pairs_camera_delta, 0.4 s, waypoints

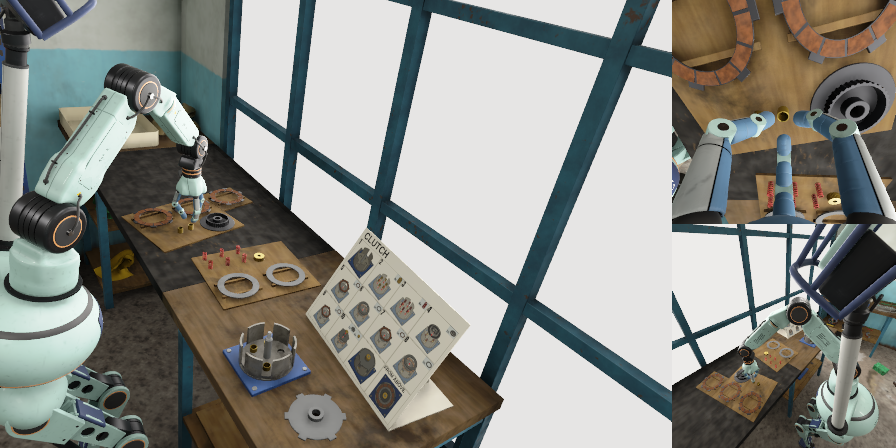R -486 -28 1716, -15 87 47, 98 9 15, 26, tips 0 -21 146, 18 10 147, -18 10 146. Base. Camera 922, 15 -87 -48

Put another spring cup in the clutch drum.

position x=-5 y=+28 z=+13 rotation rx=+0.1 ry=+0.0 rz=+0.0 grip=-1 thumb thumb_x=+0 thumb_y=+1 thumb_z=+0 index index_x=+0 index_y=+0 index_z=+0 middle middle_x=+0 middle_y=+0 middle_z=+0 | base forward=+0 left=+0 turn_left=+0.0
